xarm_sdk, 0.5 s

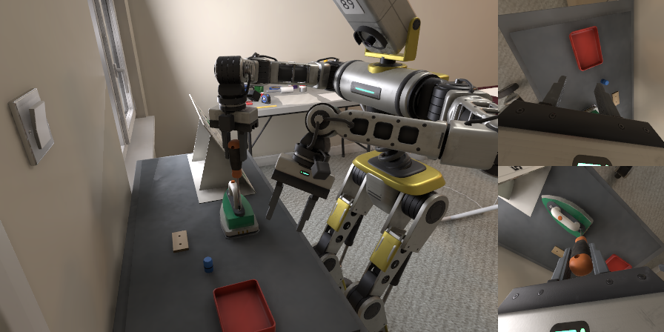R 514 2 243, 0 0 -100, -65 76 0, 33. L 507 240 191, 41 2 -91, 74 -59 32, 54. Base. Camera 783 717 574, -35 -83 -43, -91 41 -4
right.set_servo_cartesian([514.4, 1.9, 242.8, 179.9, 0.2, -139.7])
right.set_gripper_position(252)
left.set_servo_cartesian([507.2, 240.3, 190.7, 160.6, -14.7, 56.4])
left.set_gripper_position(417)
base.move(0.0, 0.0, 0.0)

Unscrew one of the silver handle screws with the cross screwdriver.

right.set_servo_cartesian([512.9, 2.6, 249.6, 180.1, -0.2, -179.9])
right.set_gripper_position(3)
left.set_servo_cartesian([507.1, 240.3, 190.9, 160.6, -14.7, 56.4])
